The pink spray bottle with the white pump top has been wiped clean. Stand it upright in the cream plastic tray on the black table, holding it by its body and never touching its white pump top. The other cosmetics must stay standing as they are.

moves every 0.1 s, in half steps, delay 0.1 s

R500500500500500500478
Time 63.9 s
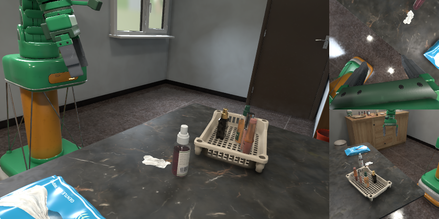C521 R445533393527596509520504402094e393426429

R506500495499502498500
R517502488499506498500
R533504476499510494500
R549506467498514490500
R565508458497520488500
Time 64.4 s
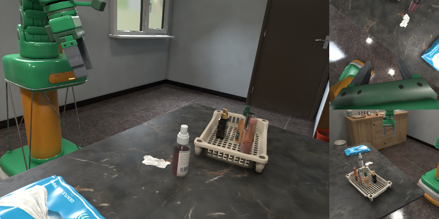C521 R451534388531595506513502401072e396429426

R580508449496524486500
R588510441495526485500
R589512443497526484500
R587514444496526482500
R590514441495528483500
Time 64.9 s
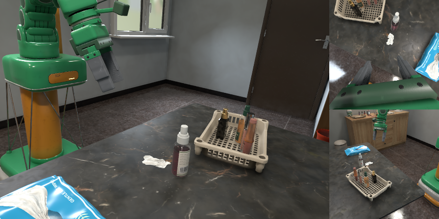C521 R474537373544590496490500400072e409440421

R590518441495528483500
R588518446495528483500
R579522452495526485500
R565522460496522486500
R549518472495516489500
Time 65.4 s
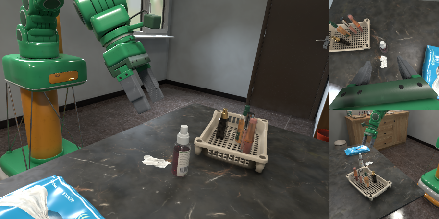C521 R496542358552583482467500406072e424454418

R530514484497510493500
R516508493498506495500
R509502496
hold
hold
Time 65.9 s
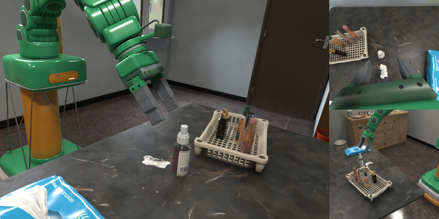C521 R501545356554581478462500407072e427457418

hold
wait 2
R504512500
R510526502
R517542503
R525558502
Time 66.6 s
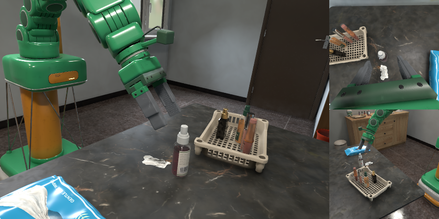C521 R503550356554581477462500407072e430461418

R530570498
R532572494
R531560491
R525550491
R517534495
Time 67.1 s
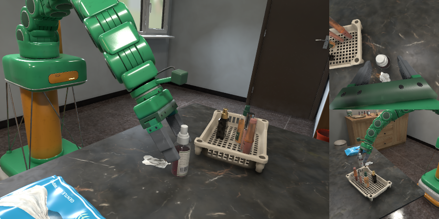C521 R511567355554581478462500407072e439478416

R512520497
R507512497
hold
hold
R500500500
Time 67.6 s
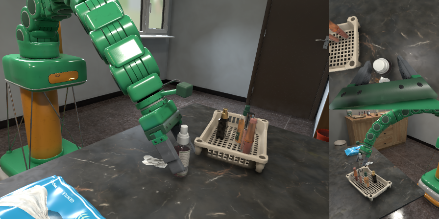C521 R513570354554581478462500407072e441482416

R500500500
hold
hold
hold
R500500500500502500466
hold
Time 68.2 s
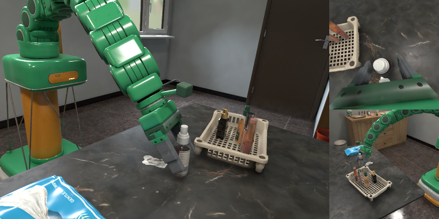C521 R513571354554581477462500408071e441482416

hold
hold
hold
hold
R500498500500498500497
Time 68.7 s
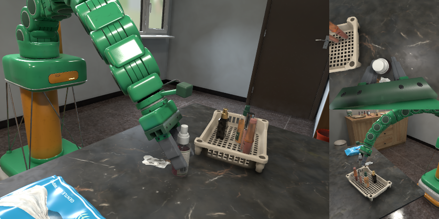C521 R513571354554581477461500408040e441482416

hold
hold
hold
hold
hold
